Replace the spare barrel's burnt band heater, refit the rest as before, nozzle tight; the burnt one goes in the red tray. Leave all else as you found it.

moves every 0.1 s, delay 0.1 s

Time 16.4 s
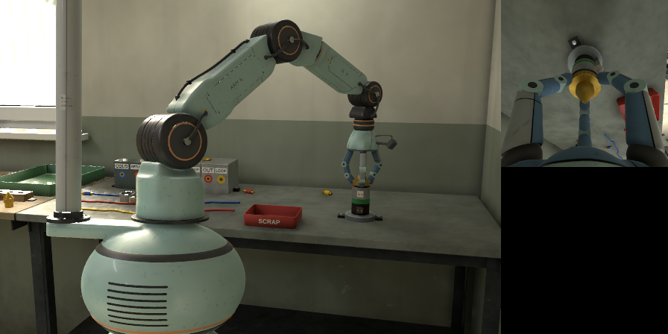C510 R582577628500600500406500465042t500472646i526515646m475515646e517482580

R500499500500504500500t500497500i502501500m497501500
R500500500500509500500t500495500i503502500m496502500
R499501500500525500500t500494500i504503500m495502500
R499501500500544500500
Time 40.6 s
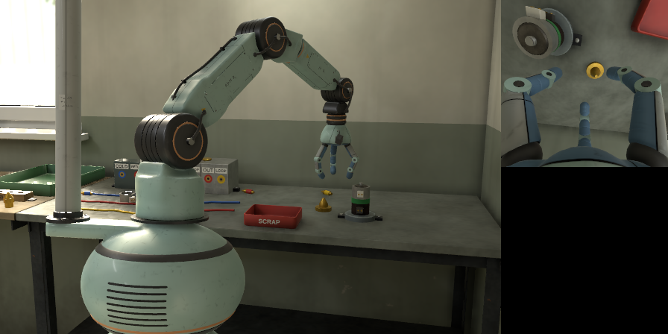C510 R567573642500600501416500555076t500454646i540523646m461523646e508479586

R534494467499512500500
R528511472500510500500
R522523478500507500500
R513527488500504500500
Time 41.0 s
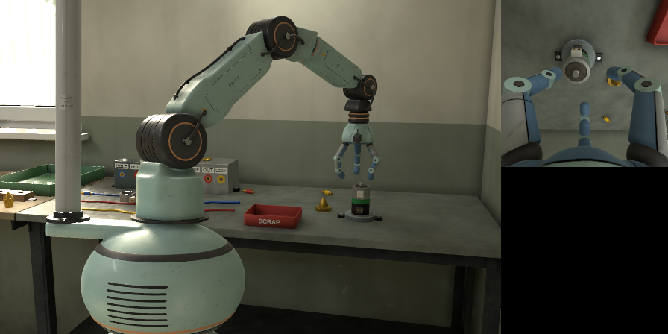C510 R580574629500600500426499567076t500454646i540523646m461523646e514480581

R504523496
R500514500
hold
hold
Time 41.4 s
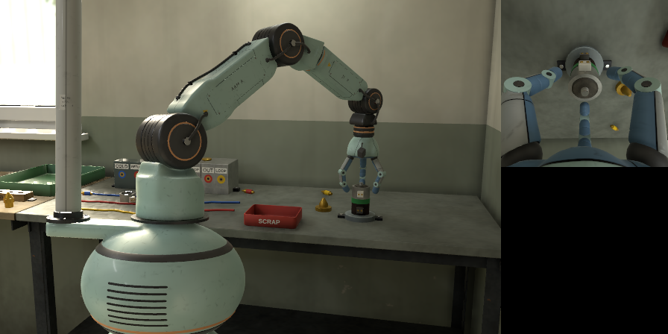C510 R582582627499600500428499569076t500454646i540523646m461523646e518484581

hold
R499503500t500512500i490494500m510494500
R499505500
R500504500t500511500i490494500m510494500
Rt500511500i490494500m510494500
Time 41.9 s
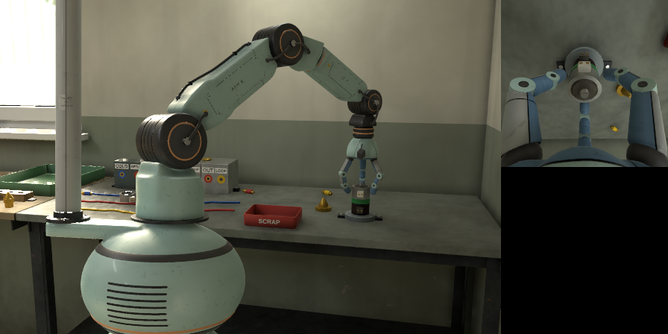C510 R582583627500600500428500569060t500463646i533519647m467519646e518484581

Rt500502500i497498499m502498500
R500498500t500510497i486492495m513492495
R500492500t500521491i473485486m526485486
R500484500t500528487i466481480m534481480
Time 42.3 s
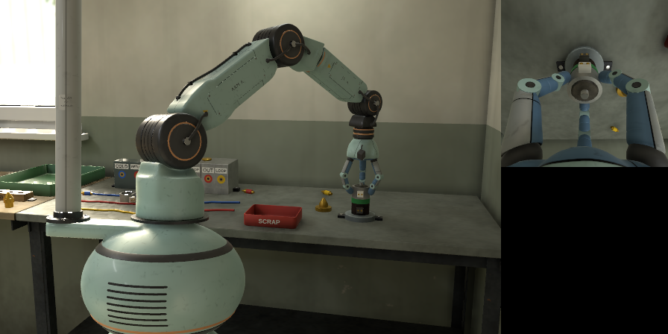C510 R582583627500600500428500569047t500469646i527516646m472515646e518483581

R500478500m533482481
R501474499t500526488
R508474489
R516476476
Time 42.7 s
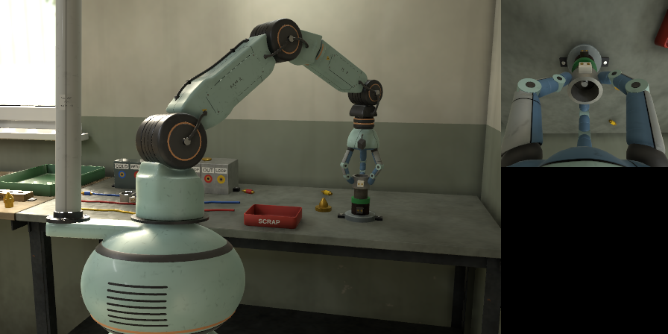C510 R582574627500600500428500569045t500470645i527515646m473515645e517481579

R523486466
R526497461
R527507460
R525516463
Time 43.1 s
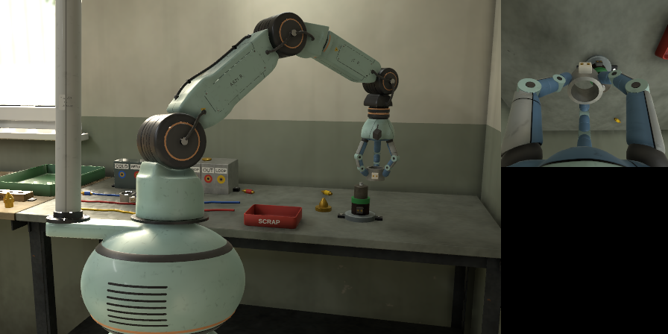C510 R593568612500600501428499569045t500470645i527515646m473515645e522479571

R520528471
R514538479
R507544489499500499500
R503544495
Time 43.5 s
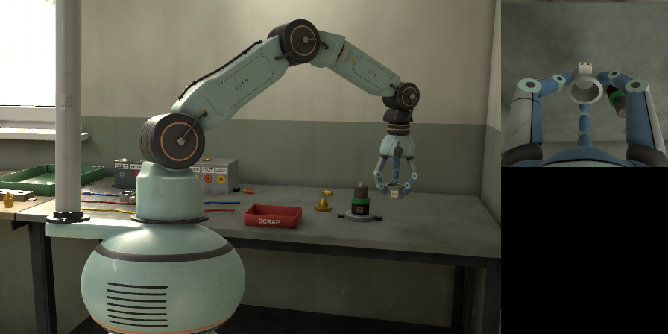C510 R601579601499600501428499569045t500470645i527515646m473515645e527484569

R501537499
R500528500
R500519500
R499513500
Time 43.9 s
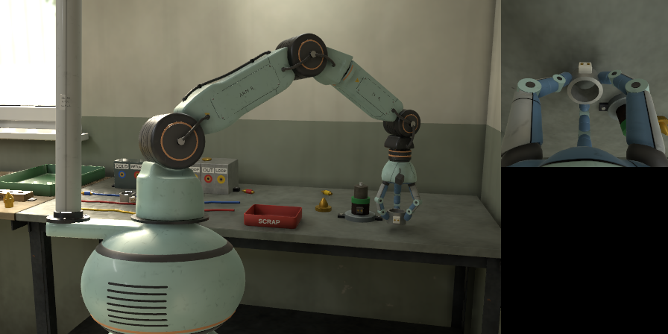C510 R602596600500600500428500569045t500470645i527515646m473515645e532491570

R500506500
R500502500
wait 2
Rt500513496i482490493m518491493
R500500500t500499500i499500500m501500500
R500499500t500498500i502501500m498501500
R500497500t500496500i503502500m497502500
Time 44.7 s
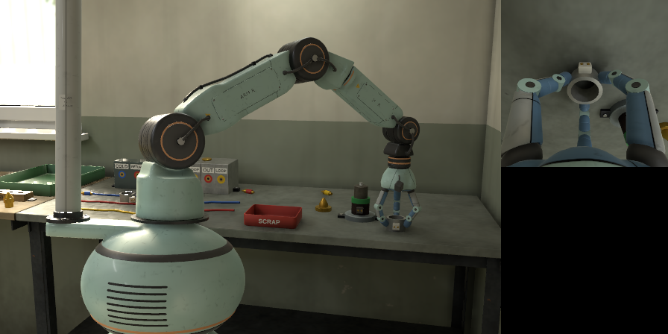C510 R602599600500600500428500569047t500469646i528516646m472516646e532493571

R500490500t500490500i509505500m491505500
R500480501t500487500i512507500m489506500
R498467502i509505500
R496457505t500495501m496503501
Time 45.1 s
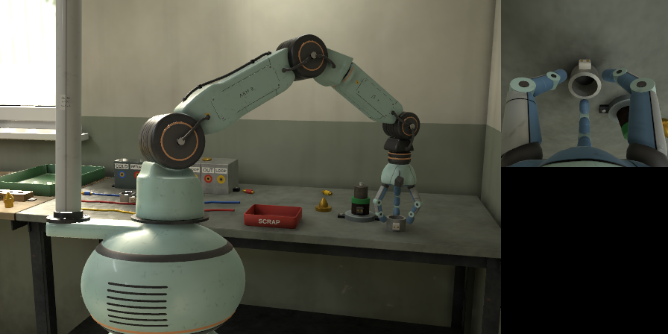C510 R602595600500600500428500569066t500459646i536520646m465520646e531491570

R492455512
R487459520
R481469529
R477478535
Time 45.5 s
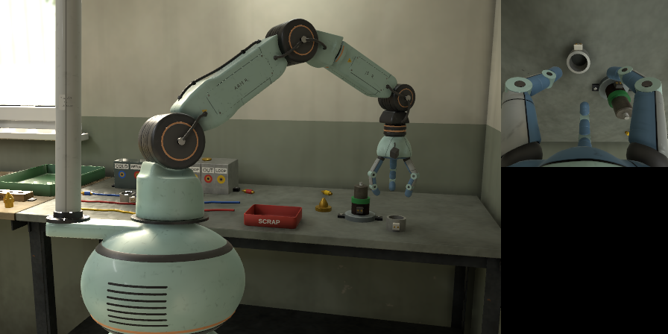C510 R597574606501600500428500569076t500454647i540523646m460523647e523480571

R474488539
R474498539
R478514533
R484527524
